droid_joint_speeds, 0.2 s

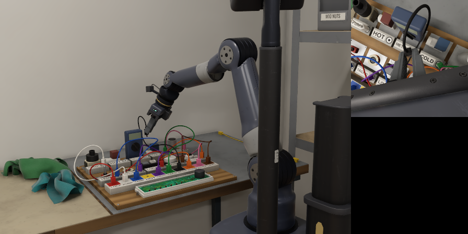R joints -2 27 77 21 50 -42, 614 82 149, 43 29 -86, 57 -82 1, 13. Torso joints 424. Base. Camera -724 911 547, 79 -57 -22, -59 -81 -3

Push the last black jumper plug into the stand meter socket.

[0.02, 0.22, 0.40, 0.57, -0.71, -0.58, 1.00, 0.000, 0.000, 0.000, 0.00]
